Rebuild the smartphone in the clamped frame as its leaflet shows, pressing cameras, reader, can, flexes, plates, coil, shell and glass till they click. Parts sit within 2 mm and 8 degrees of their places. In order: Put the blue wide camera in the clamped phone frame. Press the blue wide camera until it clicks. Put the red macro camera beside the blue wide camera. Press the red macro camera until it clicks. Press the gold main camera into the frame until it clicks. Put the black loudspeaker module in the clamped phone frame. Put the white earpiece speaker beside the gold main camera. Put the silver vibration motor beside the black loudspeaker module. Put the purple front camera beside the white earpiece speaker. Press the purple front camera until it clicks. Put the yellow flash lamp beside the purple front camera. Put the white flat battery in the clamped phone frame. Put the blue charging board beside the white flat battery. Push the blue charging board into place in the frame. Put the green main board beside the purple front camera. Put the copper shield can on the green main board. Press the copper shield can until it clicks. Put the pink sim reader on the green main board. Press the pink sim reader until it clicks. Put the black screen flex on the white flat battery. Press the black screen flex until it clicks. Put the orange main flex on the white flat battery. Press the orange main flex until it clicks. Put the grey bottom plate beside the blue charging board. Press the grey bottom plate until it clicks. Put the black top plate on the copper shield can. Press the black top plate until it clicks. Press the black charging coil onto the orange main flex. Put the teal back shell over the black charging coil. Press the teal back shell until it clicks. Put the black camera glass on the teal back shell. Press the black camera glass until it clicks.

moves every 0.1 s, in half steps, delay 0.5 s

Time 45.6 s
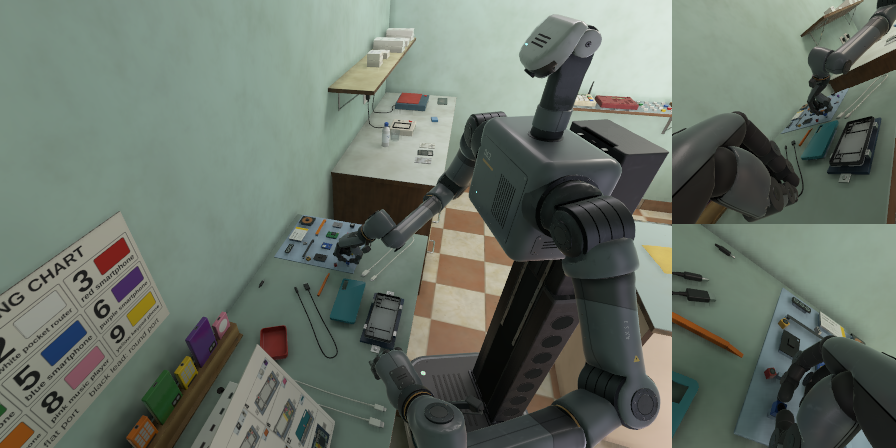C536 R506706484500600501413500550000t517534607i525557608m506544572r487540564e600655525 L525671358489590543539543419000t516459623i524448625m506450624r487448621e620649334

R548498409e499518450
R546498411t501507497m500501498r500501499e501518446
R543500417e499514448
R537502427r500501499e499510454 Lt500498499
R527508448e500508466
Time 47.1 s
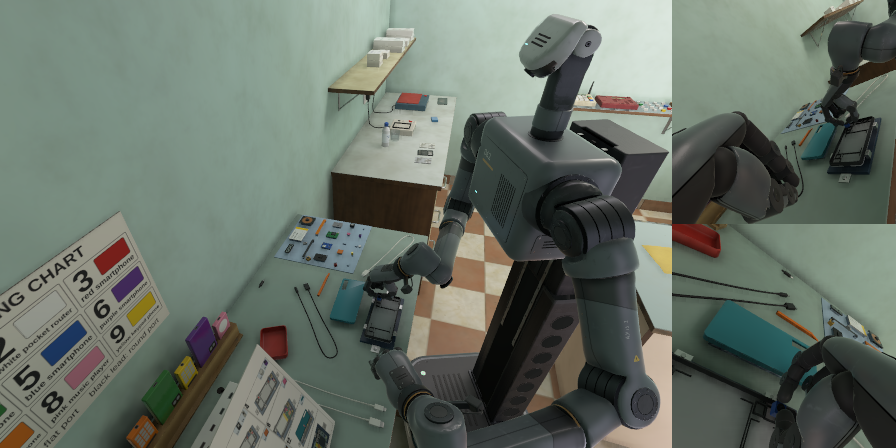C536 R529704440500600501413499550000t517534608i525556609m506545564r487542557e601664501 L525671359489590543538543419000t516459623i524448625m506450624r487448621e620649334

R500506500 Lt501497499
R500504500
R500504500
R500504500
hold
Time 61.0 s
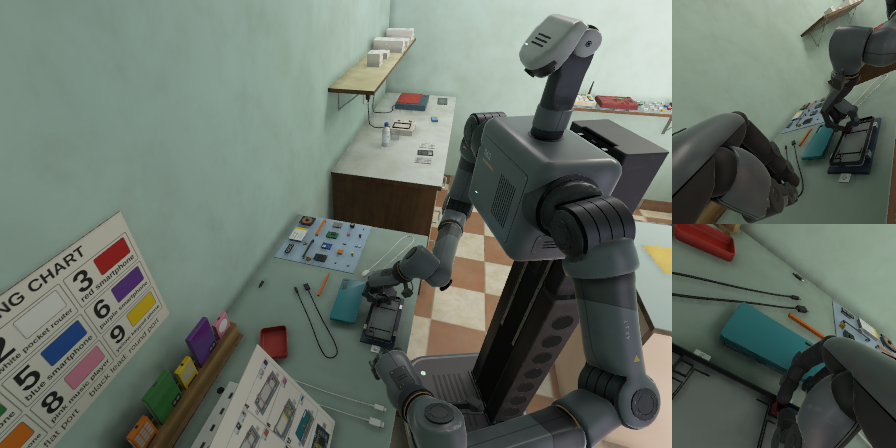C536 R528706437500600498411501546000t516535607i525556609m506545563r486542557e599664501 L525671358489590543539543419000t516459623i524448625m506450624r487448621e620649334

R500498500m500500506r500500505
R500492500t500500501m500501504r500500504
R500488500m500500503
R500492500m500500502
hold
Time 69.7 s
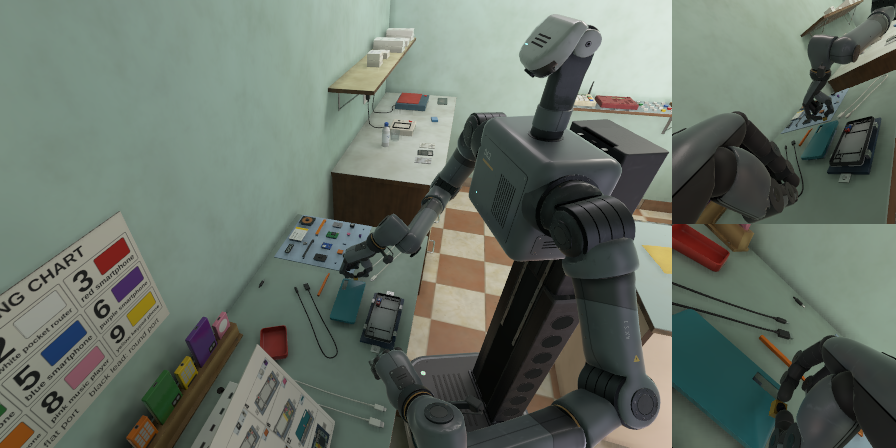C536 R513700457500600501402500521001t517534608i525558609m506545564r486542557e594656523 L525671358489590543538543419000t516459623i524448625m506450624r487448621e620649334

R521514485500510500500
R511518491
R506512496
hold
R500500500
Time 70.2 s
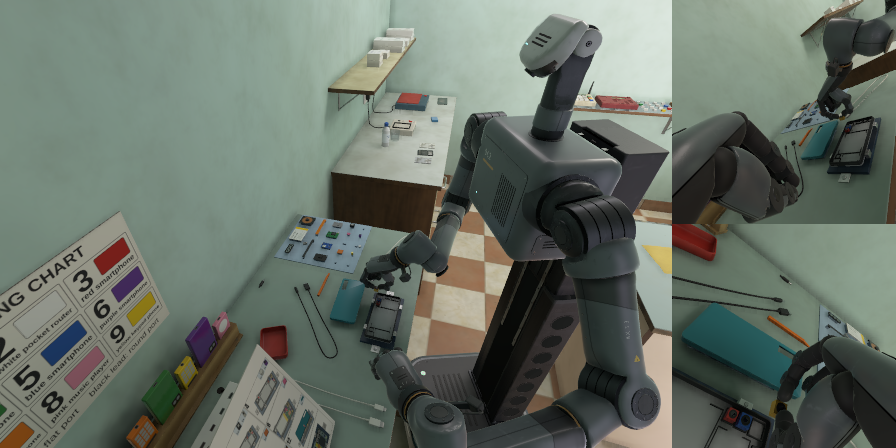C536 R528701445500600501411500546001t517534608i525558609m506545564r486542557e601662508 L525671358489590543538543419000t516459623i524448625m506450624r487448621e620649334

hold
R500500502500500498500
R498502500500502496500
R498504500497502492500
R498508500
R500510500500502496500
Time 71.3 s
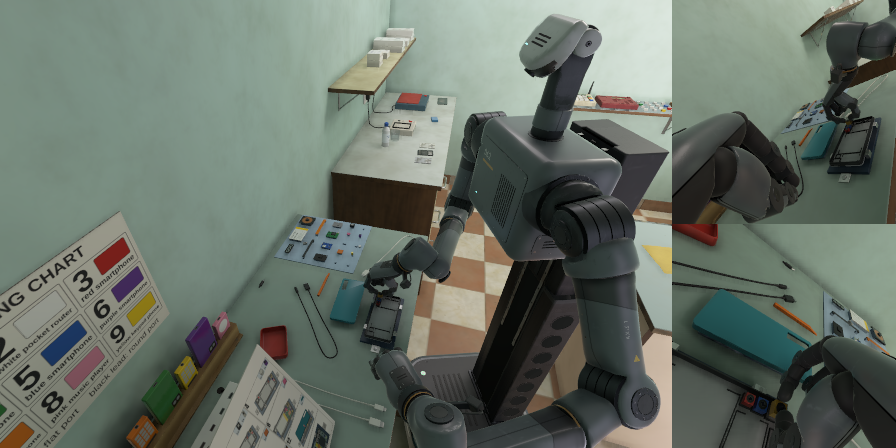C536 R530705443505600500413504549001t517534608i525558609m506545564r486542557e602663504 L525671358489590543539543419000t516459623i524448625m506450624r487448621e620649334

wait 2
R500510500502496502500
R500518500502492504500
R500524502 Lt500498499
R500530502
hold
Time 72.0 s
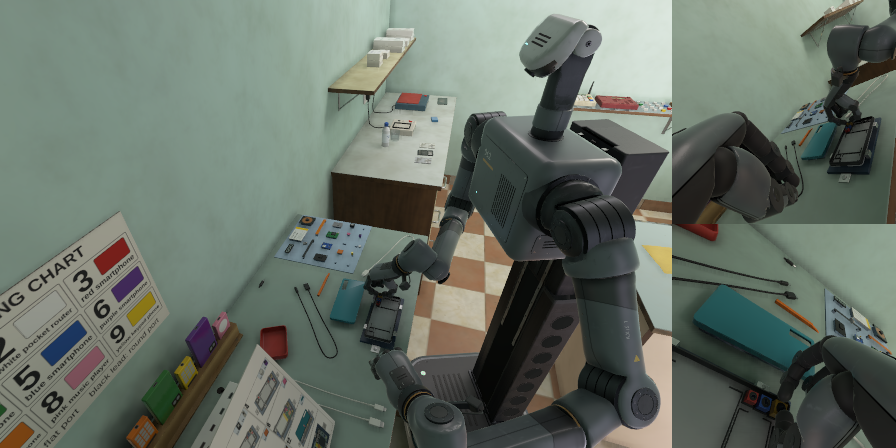C536 R530706443505600500413504549001t517534608i525558609m506545564r487542557e602663504 L525671358489590543538543419000t516459623i524448625m506450624r487448621e620649334

R500526502
R500512502e494500504
R502496502
R500496502
R500498502
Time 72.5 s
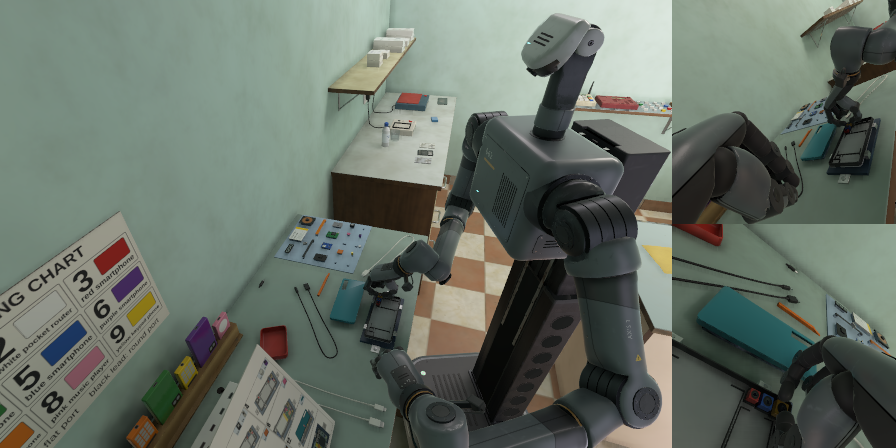C536 R530707443502600501411501546002t517532607i525557607m506545564r486542557e602663505 L526671359489590543538544419000t516459623i524448625m506450624r487448621e620649334

hold
R500498502
Rt501505497i500495497 Lt501497500
Rt500502499i500498499
Rt500499500i500501500 Li500503499
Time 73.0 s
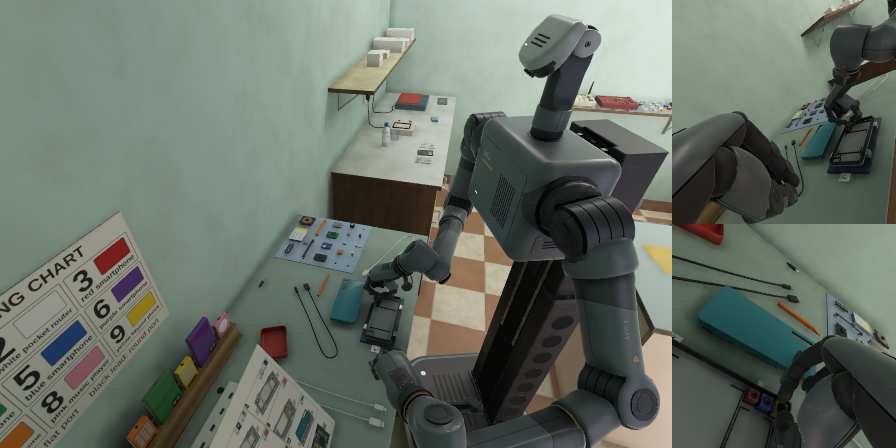C536 R530706443503600501411502546001t517533608i525557609m506545564r486542557e602663506 L525672358489590543539543419000t516459623i524448625m506450624r487448621e620649334

Rt500498500i500502500 Lt501496499
Rt500497500i500503500 Lt500497499
Rt500495500i500506500m500499503r500499503
Rm500499507r500499505
Ri500504500m500499507r500499505
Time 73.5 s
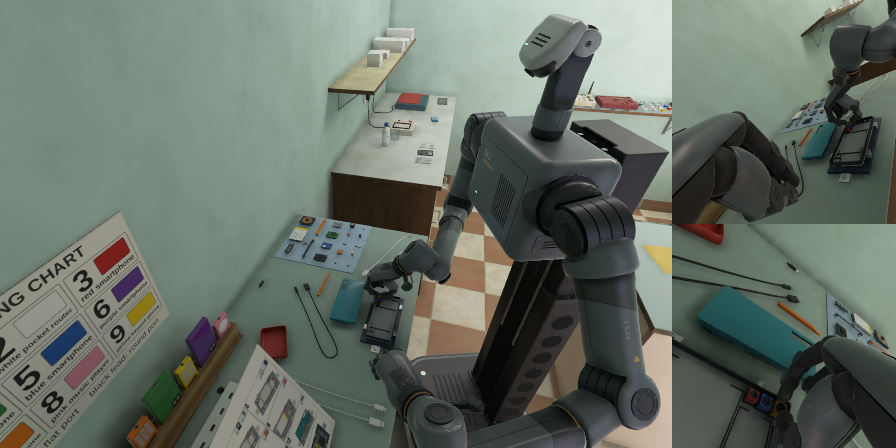C536 R530706444504600502411502546001t517533608i525557609m506545564r486542557e602663506 L525671358489590543539543419000t516459623i524448625m506450624r487448621e620649334

Rm500500506r500499505
Rt500500499m500500504r500499505
R500498500m500500503
R500490502
R499480510
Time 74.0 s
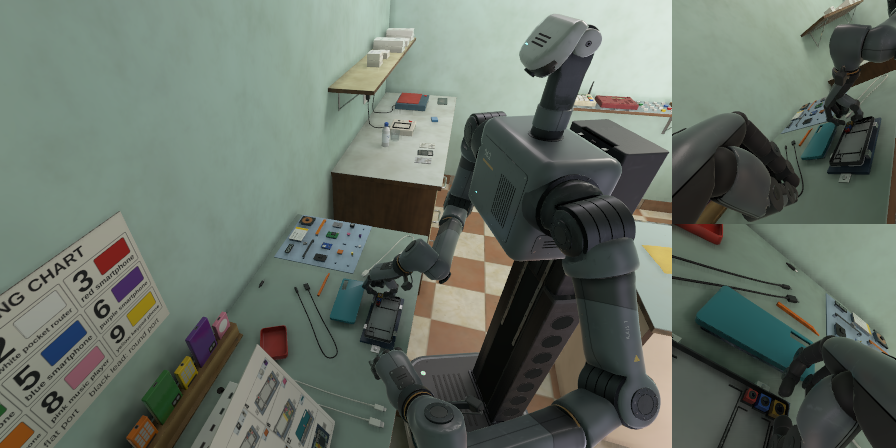C536 R530706444503600502411502546009t517528608i525564609m506544569r487541561e602663506 L525671358489590543538543419000t516459623i524448625m506449624r487448621e620649334

R494482532
R490488557
R485494579e514482559 Li500502499
R482498595e518474569
R480500601500500502500e525468571
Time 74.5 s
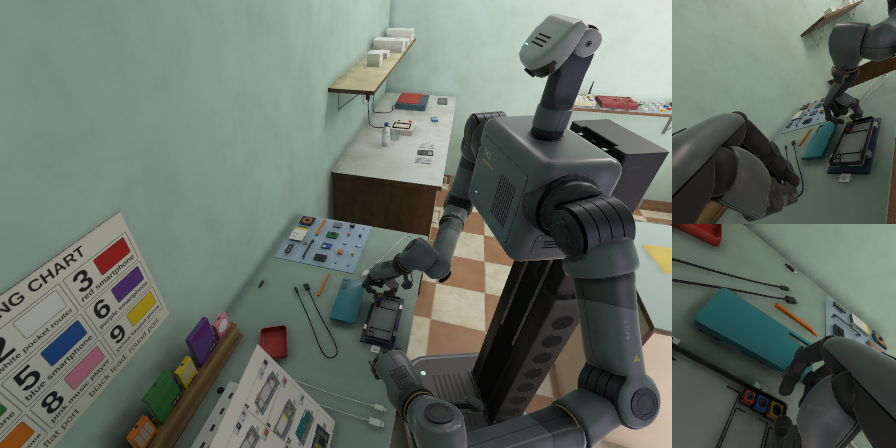C536 R530704444503600501411502546009t517528607i526565609m506544574r487540566e602663506 L525671358489590543538543419000t516459623i524448625m506449624r487448621e620649334

R480500601e524464567
R480498601e524462563 Li500503499
R480498601500500502500e524458561
R480500599e524456555
R480500601e521454551
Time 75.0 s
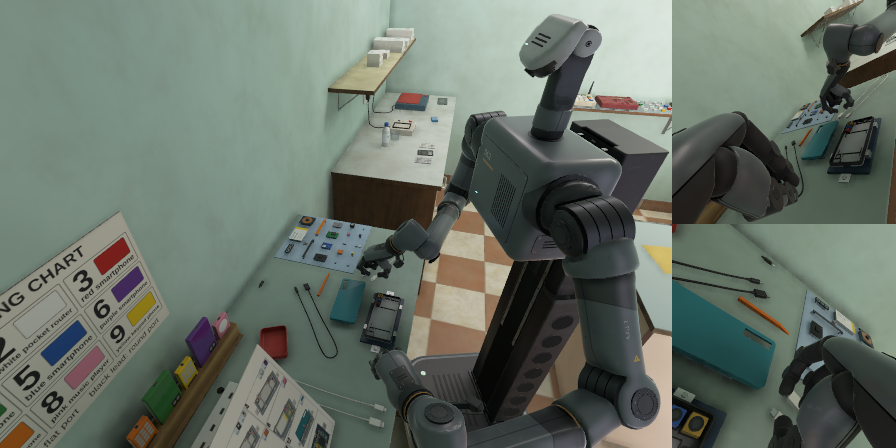C536 R526702467503600501411502546009t517528607i526565609m506544574r487540566e607657522 L525671359489590543538543419000t516459623i524448625m506449624r487448621e620649334

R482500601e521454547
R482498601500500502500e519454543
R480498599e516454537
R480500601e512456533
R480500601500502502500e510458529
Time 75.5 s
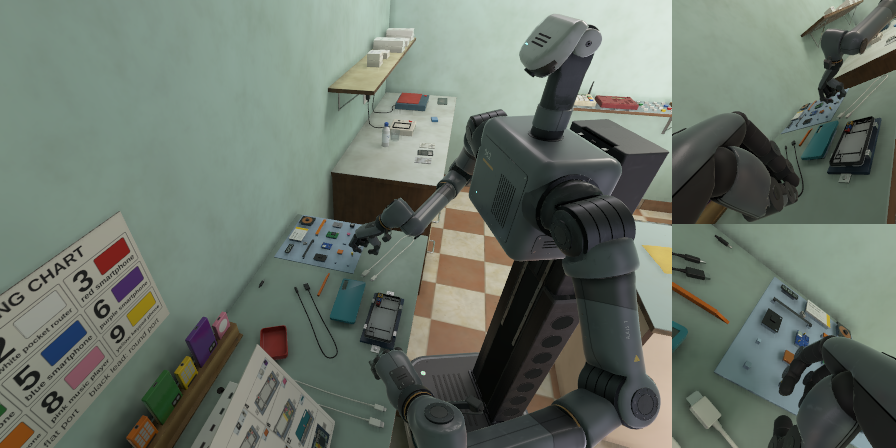C536 R520702495502600501411501546009t517528607i526565609m506544574r487540566e613645538 L525671358489590543538543419000t516459623i524448625m506449624r487448621e620649334

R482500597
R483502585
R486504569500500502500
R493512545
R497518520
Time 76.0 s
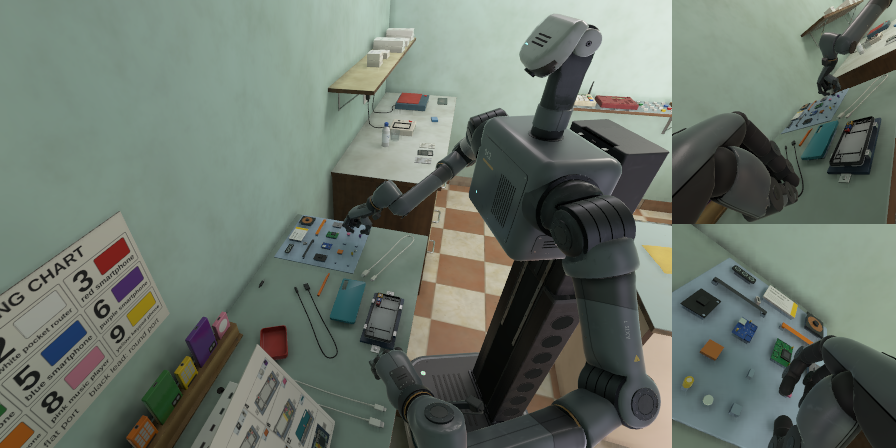C536 R515701520501600500411501546009t517528607i526565609m506544574r487540566e616635547 L525671358489590543538543419000t516459623i524448625m506449624r487448621e620649334

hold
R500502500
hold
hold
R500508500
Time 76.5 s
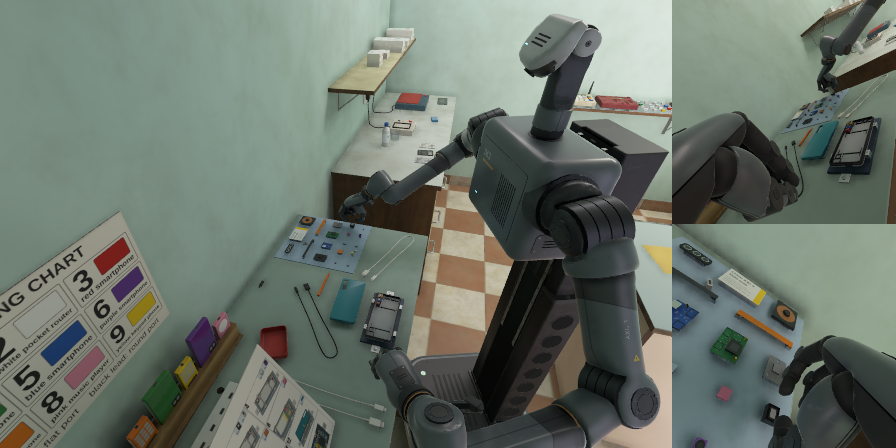C536 R512703539500600500411500546009t517528607i526565609m506544574r487540566e617628551 L525671359489590543538543419000t516459623i524448625m506449624r487448621e620649334

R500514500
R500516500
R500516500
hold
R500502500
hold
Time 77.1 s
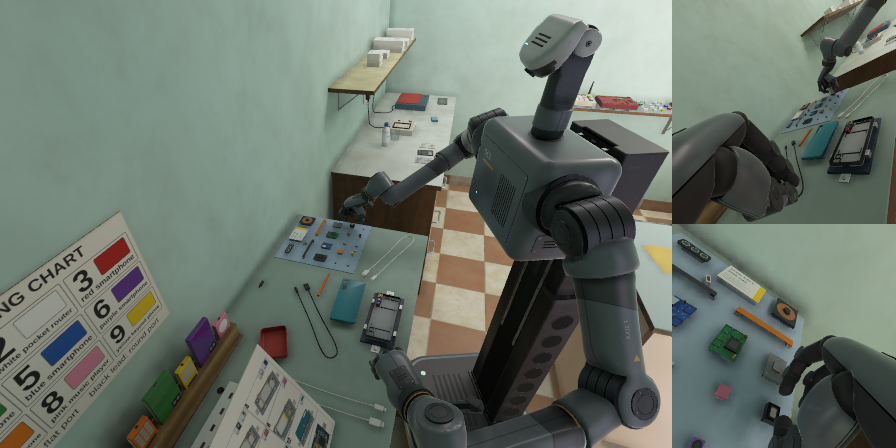C536 R512705539500600500411500546009t517528607i526565609m506544574r487540566e617630550 L525671358489590543538543419000t516459623i524448625m506449624r487448621e620649334

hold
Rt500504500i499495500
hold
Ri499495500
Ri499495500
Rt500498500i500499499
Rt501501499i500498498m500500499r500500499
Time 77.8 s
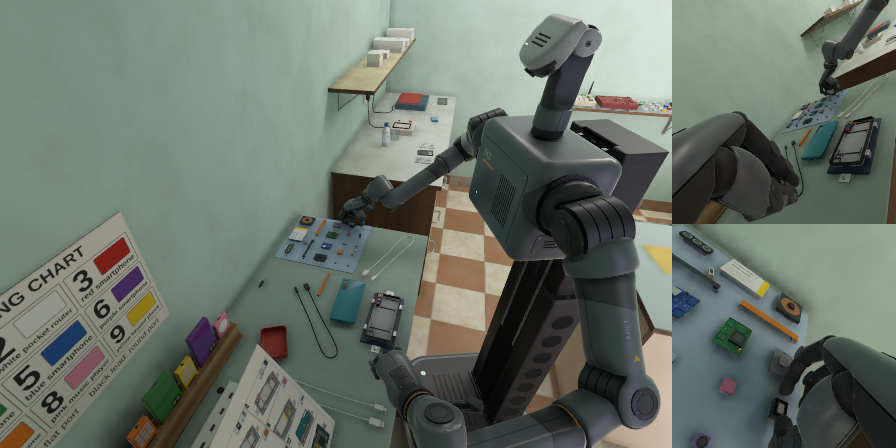C536 R512708539500600500411500546009t517528607i526565609m506544574r487540566e617631549 L525671358489590543538543419000t516459623i524448625m506449624r487448621e620649334

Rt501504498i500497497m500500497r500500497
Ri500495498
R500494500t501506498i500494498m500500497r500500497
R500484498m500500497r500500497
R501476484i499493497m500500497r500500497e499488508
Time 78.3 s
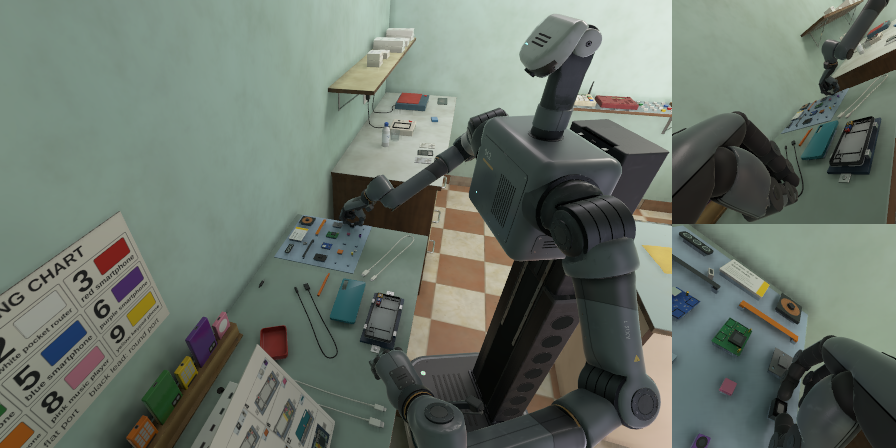C536 R512708539500600500411500546004t517530608i525559609m506544574r487540566e617631549 L525671358489590543538543419000t516459623i524448625m506449624r487448621e620649334

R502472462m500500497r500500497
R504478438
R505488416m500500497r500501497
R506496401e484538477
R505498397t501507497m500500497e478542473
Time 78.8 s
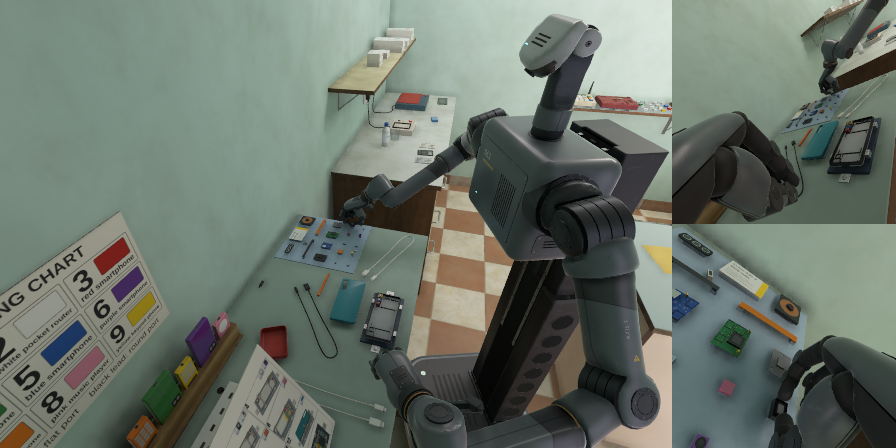C536 R512706539500600500411500546004t517530608i525559609m506544570r487540562e617630550 L525671359489590543538543419000t516459623i524448625m506449624r487448621e620649334

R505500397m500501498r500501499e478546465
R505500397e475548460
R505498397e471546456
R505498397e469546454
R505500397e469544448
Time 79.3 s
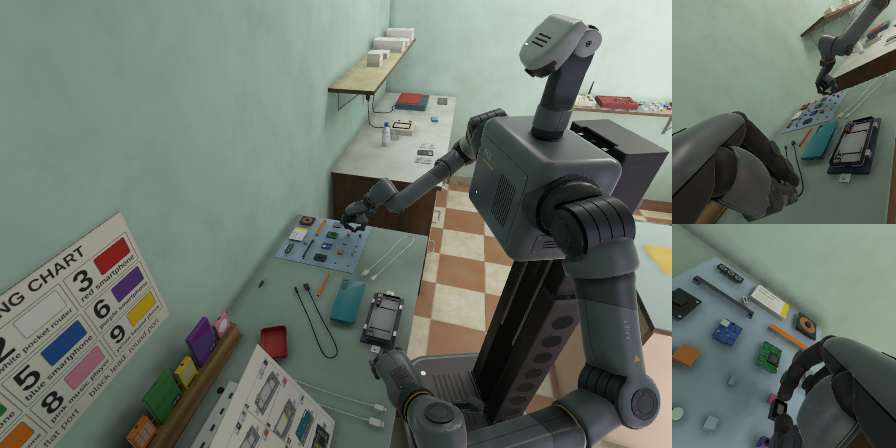C536 R513702517500600501411499546004t517530608i525558609m506544566r487541558e614638545 L525671358489590543539543419000t516459623i524448625m506449624r487448621e620649334

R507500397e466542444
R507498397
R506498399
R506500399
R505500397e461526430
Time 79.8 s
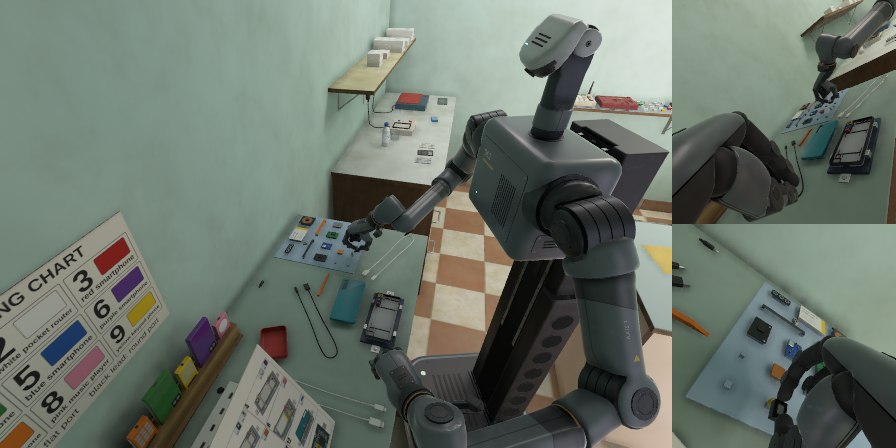C536 R515701489500600501411499546005t517530608i525558609m506545564r487542557e606651533 L525671358489590543539543419000t516459623i524448625m506449624r487448621e620649334

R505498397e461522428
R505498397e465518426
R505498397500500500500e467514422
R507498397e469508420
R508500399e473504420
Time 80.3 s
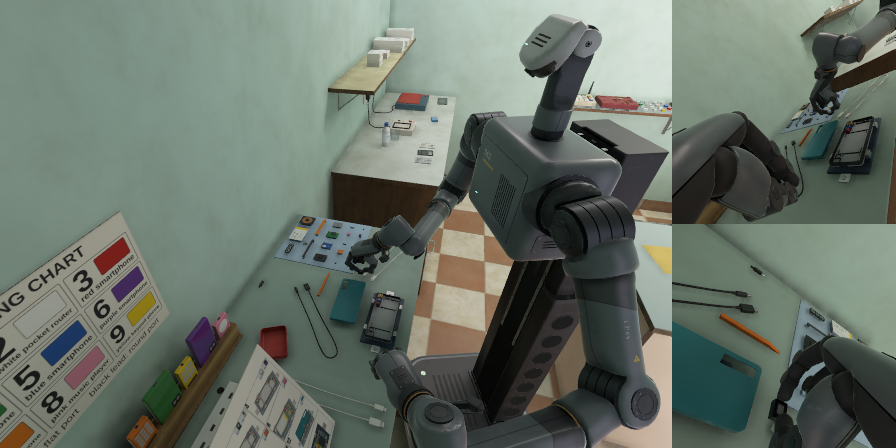C536 R516701460500600500411500546005t517530608i525558609m506545564r487542557e597660515 L525671358489590543539543419000t516459623i524448625m506449624r487448621e620649334

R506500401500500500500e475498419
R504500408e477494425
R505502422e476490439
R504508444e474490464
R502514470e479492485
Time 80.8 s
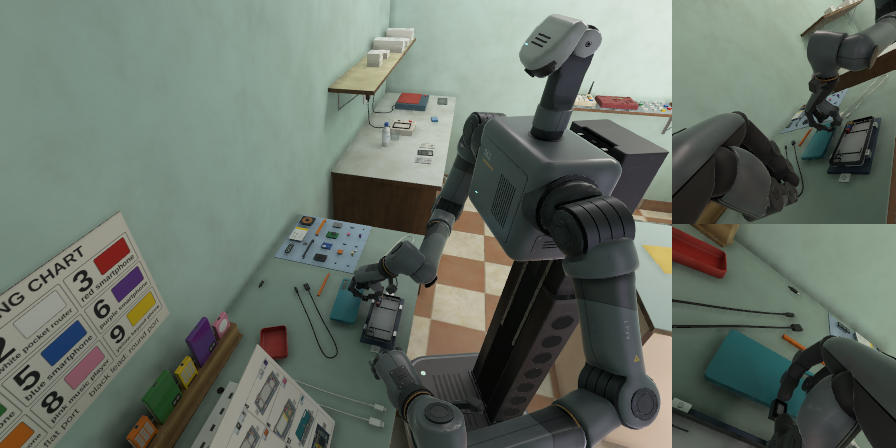C536 R518701434500600501412499547005t517530608i525558609m506545564r487542557e590663497 L525671358489590543539543419000t516459623i524448625m506449624r487448621e620649334

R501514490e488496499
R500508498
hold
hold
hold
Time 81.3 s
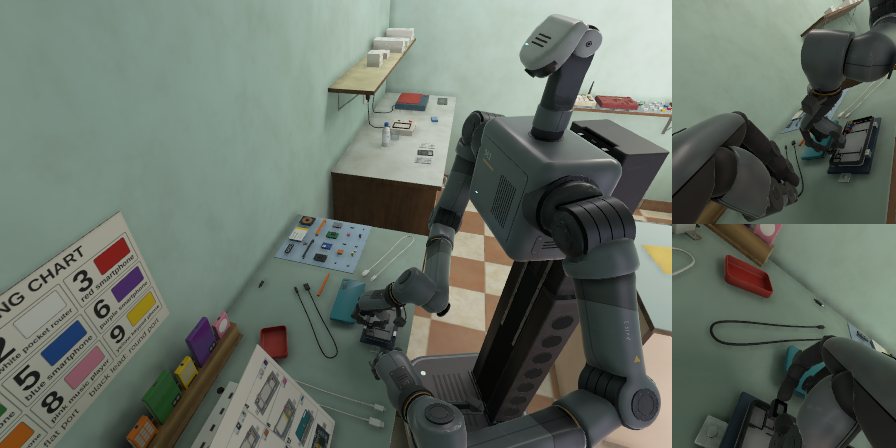C536 R519702411500600502412499547005t517530608i525558609m506545564r487542557e582661479 L525671358489590543539543419000t516459623i524448625m506449624r487448621e620649334

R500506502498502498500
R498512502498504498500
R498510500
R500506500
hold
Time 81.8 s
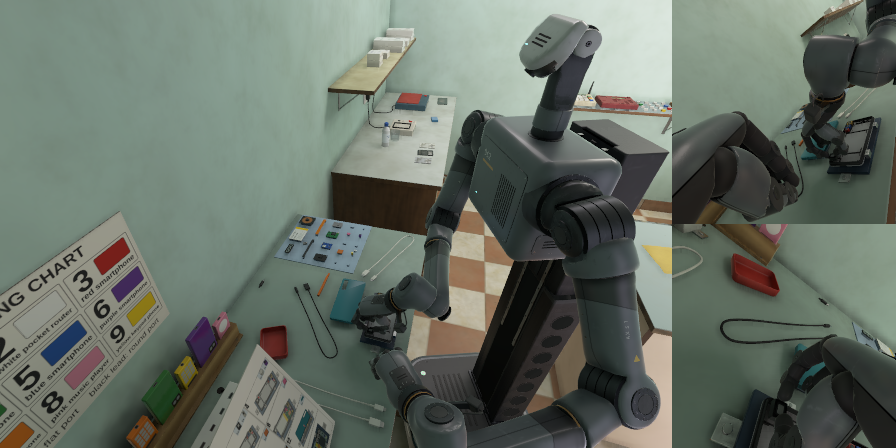C536 R519704410500600501412499547005t517530608i525558609m506545564r487542557e581661479 L525671358489590543538543419000t516459623i524448625m506449624r487448621e620649334

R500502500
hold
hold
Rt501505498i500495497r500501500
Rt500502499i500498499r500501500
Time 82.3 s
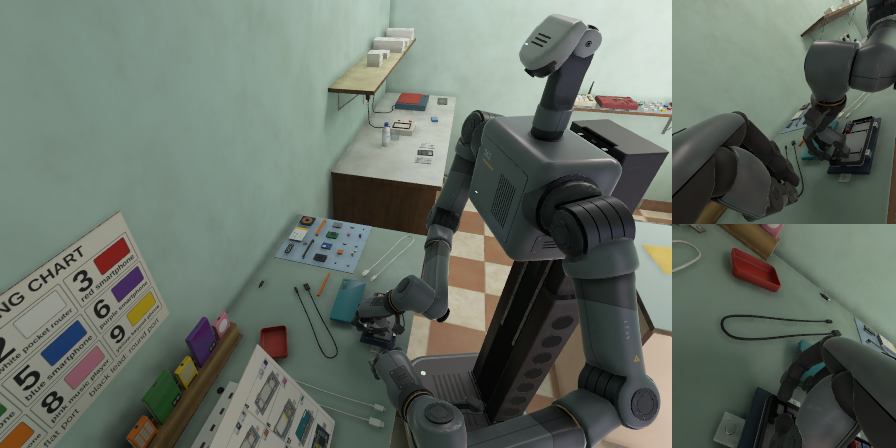C536 R519706410501600500412500548005t517530608i525558609m506545564r487542557e581661479 L525671358489590543538543419000t516459623i524448625m506449624r487448621e620649334

Rt500499500i500501500r500499500
Rt500498500i500502500r500499500
Ri500503500
Rt500497500i500503500
Rt500497500i500504500
Rt500499500i500504500
R500498502i500502500
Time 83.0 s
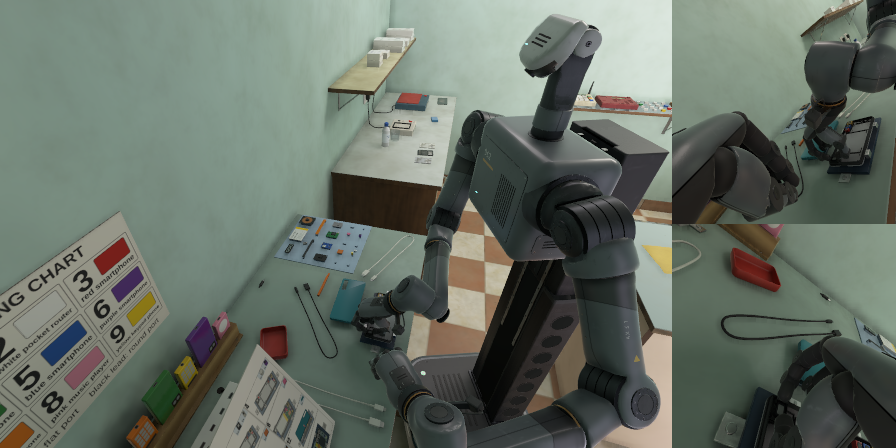C536 R519706410501600500412500548005t517530608i525558609m506545564r486543557e581661479 L525671358489590543538543419000t516459623i524448625m506449624r487448621e620649334

R498488504i500502500m500499504r500499503
R497478508500498500500i500501500m500500506r500499505
R489478519500492500500t501501500m500500506r500499505
R482484533500486500500m500500506r500499506
R473488550500478500500m500500505r500500505
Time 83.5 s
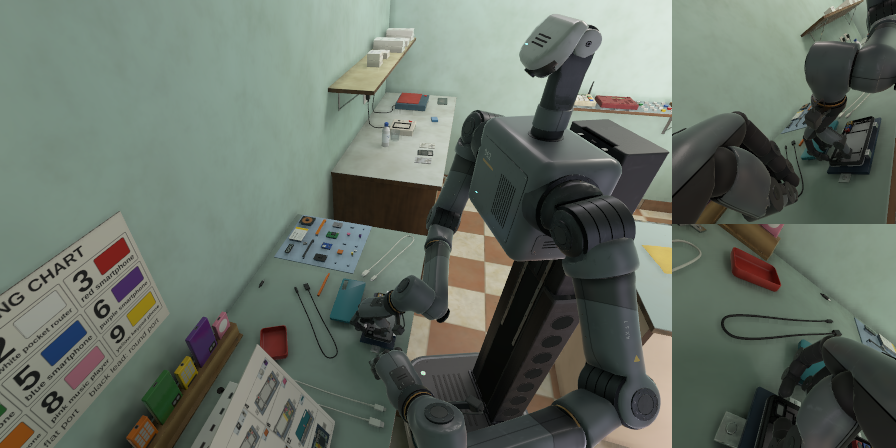C536 R519706410501600500412500548011t517527608i525563609m506545564r487542557e581661479 L525671358489590543539543419000t516459623i524448625m506449624r487448621e620649334

R466492566500472500500
R459492581498468500500m500500502e490492595
R454492587500466500500r500500501e489482603
R450492591500464500500e490474601
R450492591500462500500e496468598
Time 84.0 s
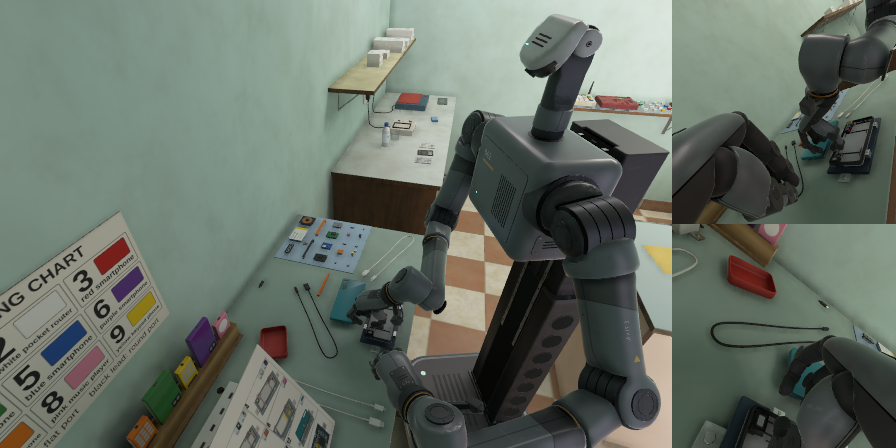C536 R516702415501600500409500541010t517528608i526565609m506544572r487540564e580661487 L525671358489590543538544419000t516459623i524448625m506449624r487448621e620649334

R452492591500464500500e498462594
R452490593500464500500e496454590
R452490593500462500500e495446584
R452492591500462500500e493440577
R452492589498464500500e488436569
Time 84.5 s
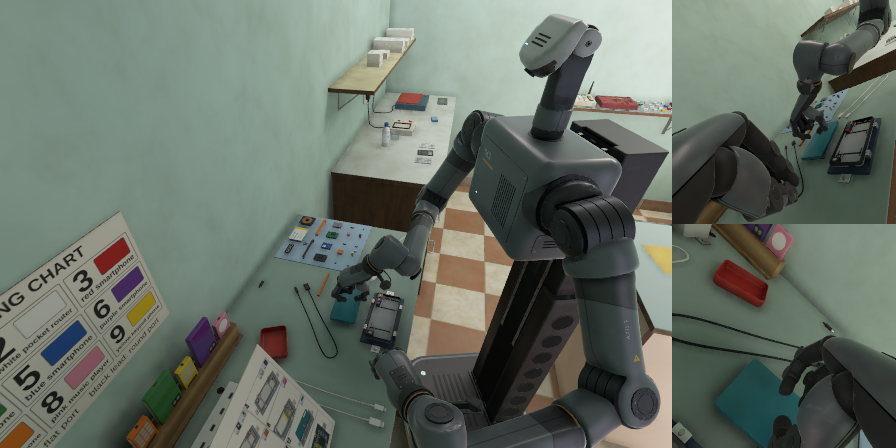C536 R503699439501600500400501509010t518528608i526565609m506544575r487540567e578656514 L525671358489590543538543419000t516459623i524448625m506449624r487448621e620649334

R452492587498464500500
R457492579500464500500
R464494568500464500500
R470494558500464500500
R473494552500464500500
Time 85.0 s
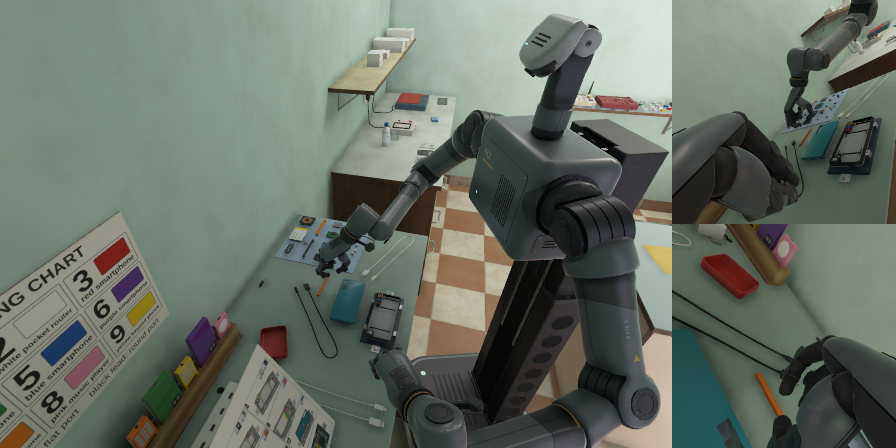C536 R490697464501600501404501473010t518528608i526565609m506544575r487540567e576641537 L525671359489590543538543419000t516459623i524448625m506449624r487448621e620649334

R475496548500464500500
R477496546500464498500
R479496541500464498500
R478496539500462500500
R478496537500462500500
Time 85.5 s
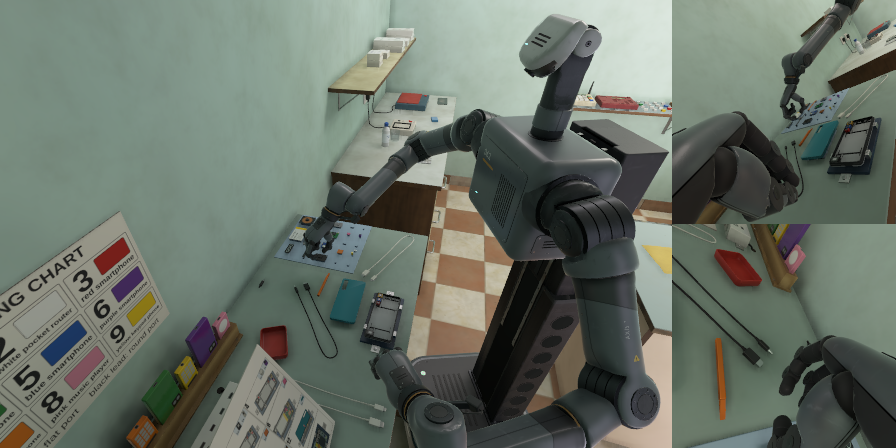C536 R479695484500600501419501442010t518528608i526565609m506544575r487540567e570623547 L525671359489590543539543419000t516459623i524448625m506449624r487448621e620649334

R480496537500462500500
R480496539500462500500
R478496537500462500500
R478496537500462500500
R480496535500462500500
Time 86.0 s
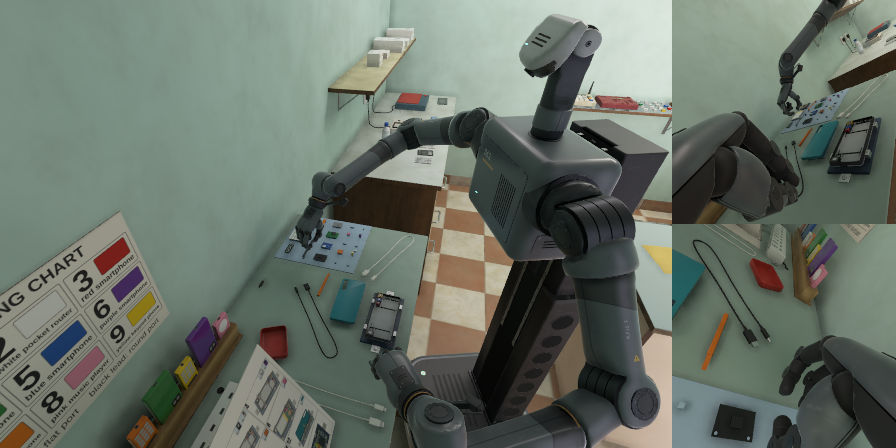C536 R473694495500600501440501420010t518528608i526565609m506544575r487540567e564617547 L525671358489590543539543419000t516459623i524448625m506449624r487448621e620649334

R484498529502464500500
R487502523502470500500
R489510519500482500500
R493516514
R497512508502500500500
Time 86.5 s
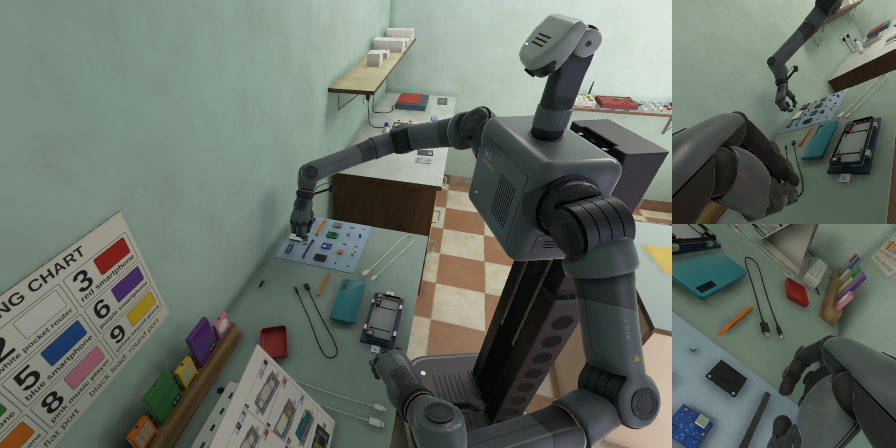C536 R468693505500600500473500404010t518528608i526565609m506544575r487540567e555618539 L525671359489590543539543419000t516459623i524448625m506449624r487448621e620649334

hold
hold
hold
R500502502 L500498500
R500510502e500508500 Le498508496
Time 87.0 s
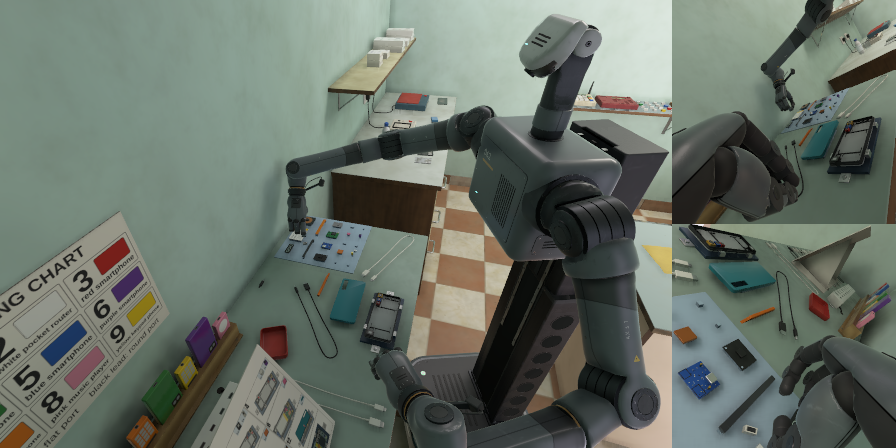C536 R464695511500600500495500400010t518528608i526565609m506544575r487540567e545618528 L525671358489590543539543419000t516459623i524448625m506449624r487448621e620649334

R500520500e500518502 Le498518494
R500526500e500528502 Le497524492
R500528500e500530502 Le495526492
R502530500e500530500 Le495526492
R500526500e500528500 L500500500i500502499e495522492
R500518500e500520500 Le496516494
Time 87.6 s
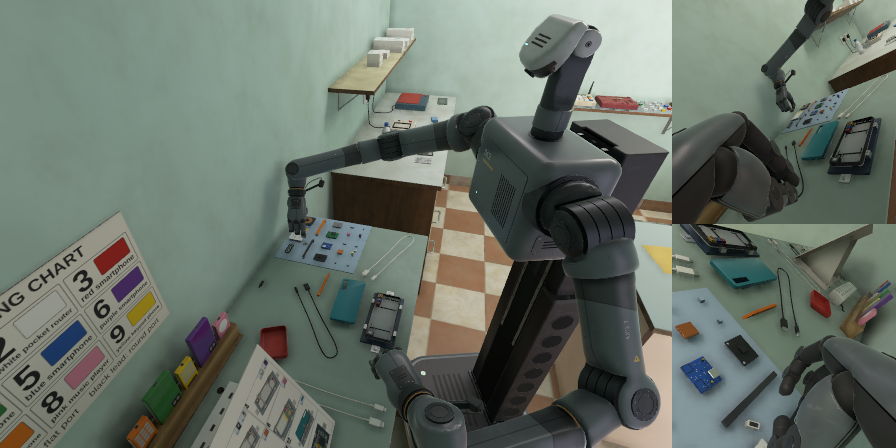C536 R464696512500600501494501400010t518528608i526565609m506544575r487540567e545619528 L525671358489590543539543419000t516459623i524448625m506449624r487448621e620650334

R500510500
hold
hold
hold
R502508502t500501500i500498500
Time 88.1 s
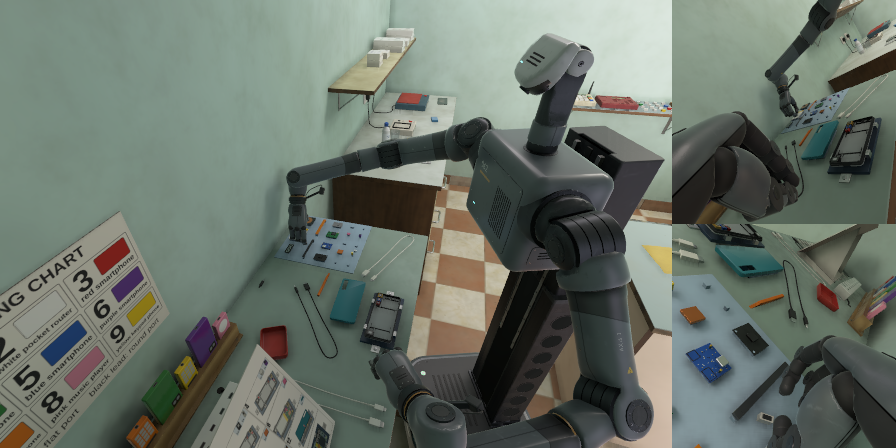C536 R464704512500600501494501400010t518528608i526565609m506544575r487540567e545627528 L525671358489590543538543419000t516459623i524448625m506449624r487448621e619656332

R502514504498498500500i500499500
R502512502t500503499i500497499m500500499r500500499
Rt500503500i500497500m500499500r500499500
R500508500t500501499i500498499m500500499r500500499
R500514502t500499500i500499500m500500501r500500501
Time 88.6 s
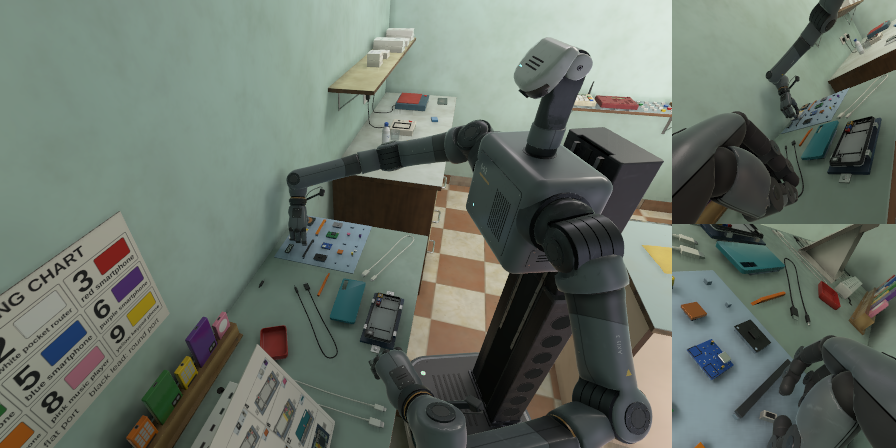C536 R464706512500600501494501400009t518528608i526564609m506544575r487540567e544628527 L525671358489590543538543419000t516459623i524447625m506449624r487448621e619657332

R500510500500498500500
R500504500t500501500i500497500m500500499r500500499
Rt500500501i500500501m500501500r500500499
Rt500503500i500498500m500500499
Ri500498500m500500501r500500501
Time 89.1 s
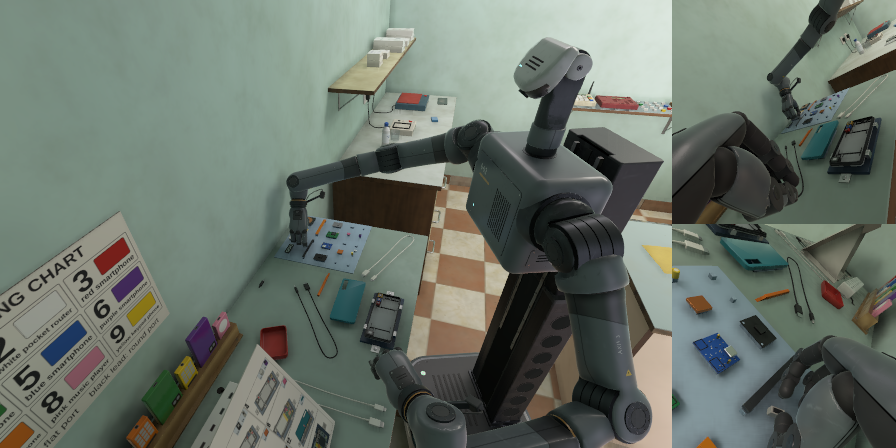C536 R465709512500600500495500400005t518530607i525561608m506544574r487540566e543629525 L525671358489590543538543419000t516459623i524447625m506449624r487448621e619657332

Rt500505500i500495500 Li500503500
hold
Rt500504500i500495500 Li500503499
Rt500504500i500495500 Lt501497499i500503498
Ri500496500
R500498500t500500499i500499499
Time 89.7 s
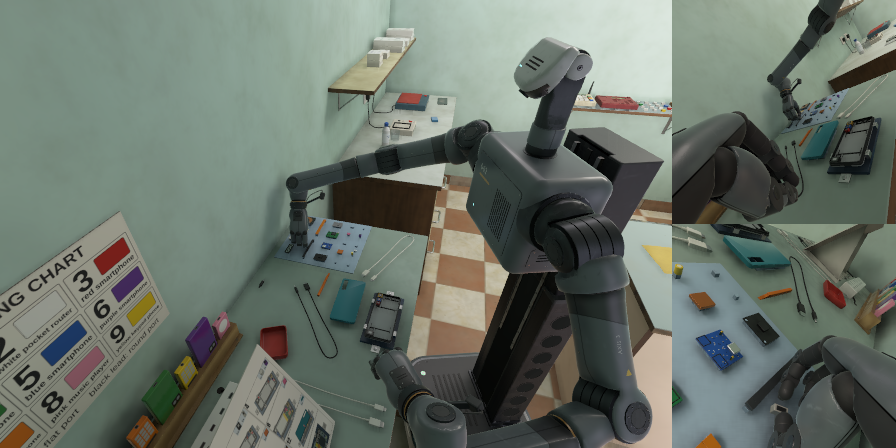C536 R465709512500600500496500400003t518532607i525559608m506544574r487540566e543629524 L525671358489590543538543419000t516459623i524447625m506449624r487448621e619657332

R500490500t501502498i500497497m500500499r500500499 Li500503499
R502478498t501505497i500495496m500500497r500500497 Lt500498499
R509466489500502500500t501506497
R521462479500504500500t501507497i499494497m500500497r500500497
R540474461500508500500m500500497r500500497
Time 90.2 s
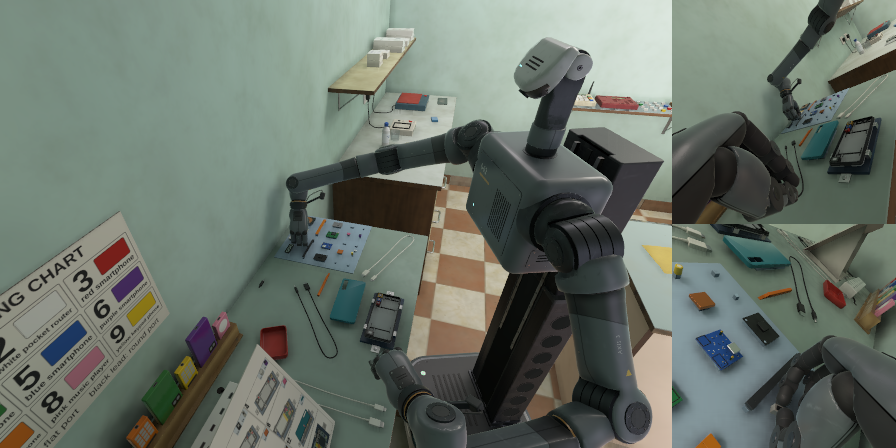C536 R465709512500600500496500400000t517536608i524553610m506544575r487540567e543629524 L525671358489590543538543419000t516459623i524448625m506449624r487448621e619657332

R555490446500512500500m500500497r500500497
R566498434498514498500m500500497r500500497e560490556
R571498427498516498500
R573500425500516500500m500500497r500501497
R573498423498514500500
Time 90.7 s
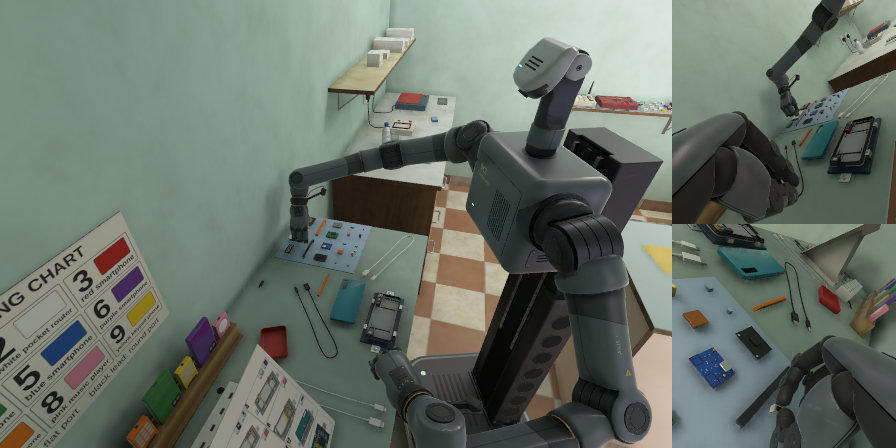C536 R467703510500600500494500400000t517535608i524553609m506544572r487540564e548628532 L525671358489590543539543419000t516459623i524448625m506449624r487448621e619657332

R573498425498514500500m500500497r500501498
R573498427500516500500
R573500425500516498500
R571500425498514498500m500501498r500501499
R571498427498514500500
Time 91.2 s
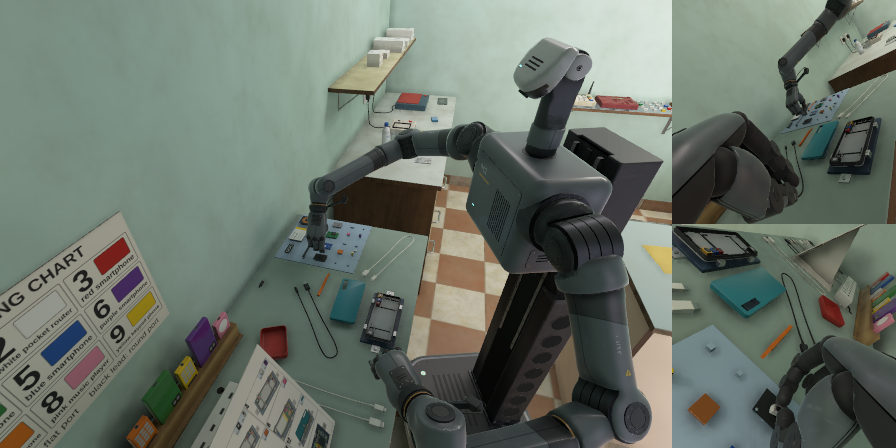C536 R484701493500600501480501402000t517536608i524553609m506544568r487541559e564625547 L525671359489590543538544419000t516459623i524448625m506449624r487448621e619657332

R571498427500516500500
R569498427500516500500
R571498427500516500500
R569498427500516500500
R564498432500514500500
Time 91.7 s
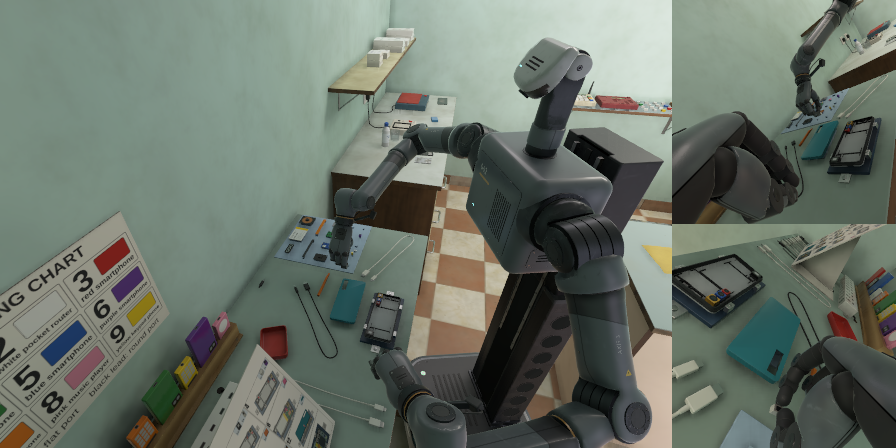C536 R504701472500600501467501406000t517536608i524553609m506544564r487542557e572625552 L525671358489590543538543419000t516459623i524448625m506449624r487448621e619657332

R554502442500514500500
R545504453500512500500
R530512470
R515516485
R504512496
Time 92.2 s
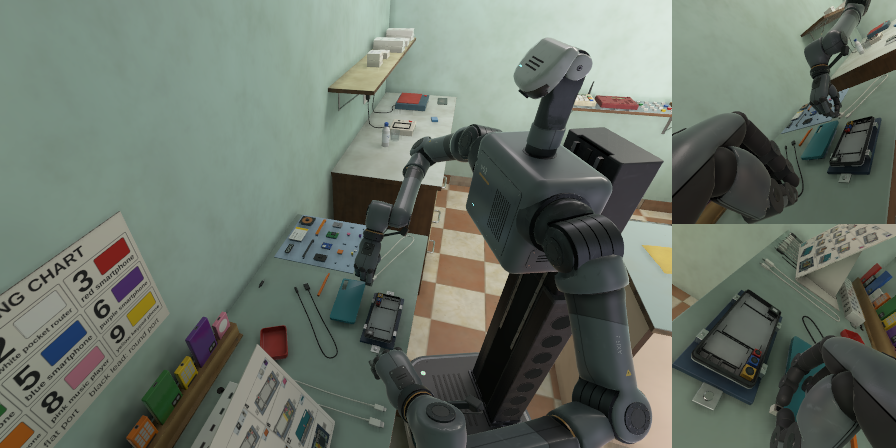C536 R526701450501600501452501412000t517536608i524553609m506545563r486542557e581642547 L525671358489590543538543419000t516459623i524448625m506449624r487448621e619657332

R500506500
hold
hold
R500502502502496502500
R498504506502490502500
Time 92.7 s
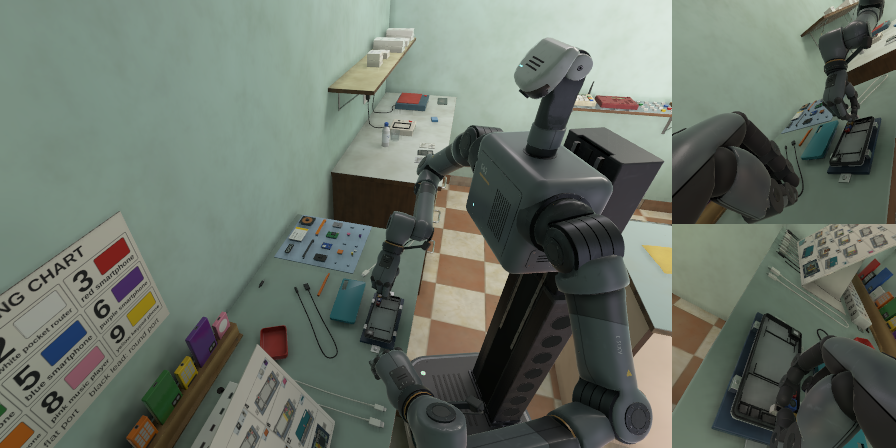C536 R535703441501600501446501416000t517536608i524553609m506545563r486542557e585650541 L525671358489590543538543419000t516459623i524448625m506449624r487448621e619657332

R498508504502492500500
R500512502
R502510500
R502506500
R500504500
